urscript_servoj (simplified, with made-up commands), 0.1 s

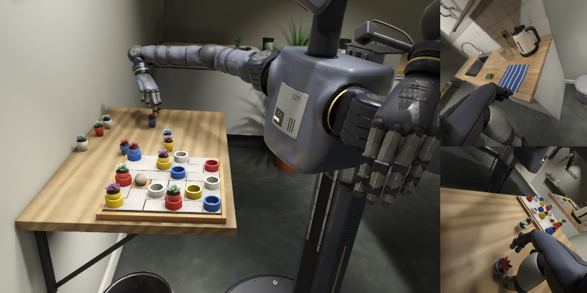R joints 65 82 -68 53 117 -111 -129, 352 -621 943, 0 0 -100, -23 97 0, 54, tips 15 12 124, 24 81 125, 7 82 125, -10 41 66, -22 39 60. L joints 96 108 -32 141 107 -114 61, 230 398 1190, 0 0 -100, -87 -50 0, 96, tips 15 12 123, 21 -106 124, 4 -106 125, -13 -107 122, -28 -104 102. Torso joints 681. Camera 591 691 1410, -35 -83 -43, -93 36 6
right: servoj([1.1358, 1.4334, -1.1852, 0.9258, 2.0474, -1.9287, -2.2431])
right: rq_move(112)
right: set_thumb([0.015, 0.012, 0.124])
right: set_index([0.024, 0.081, 0.125])
right: set_middle([0.007, 0.082, 0.125])
right: set_ring([-0.010, 0.041, 0.066])
right: set_little([-0.022, 0.039, 0.060])
left: servoj([1.6751, 1.8861, -0.5502, 2.4592, 1.8607, -1.9893, 1.0627])
left: rq_move(0)
left: set_thumb([0.015, 0.012, 0.123])
left: set_index([0.021, -0.106, 0.124])
left: set_middle([0.004, -0.106, 0.125])
left: set_ring([-0.013, -0.107, 0.122])
left: set_little([-0.028, -0.104, 0.102])
set_torso([0.681])

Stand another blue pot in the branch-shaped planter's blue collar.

right: servoj([1.1259, 1.4289, -1.1875, 0.9251, 2.0459, -1.9144, -2.2465])
right: set_index([0.024, 0.082, 0.125])
right: set_ring([-0.010, 0.041, 0.065])
right: set_little([-0.022, 0.040, 0.059])
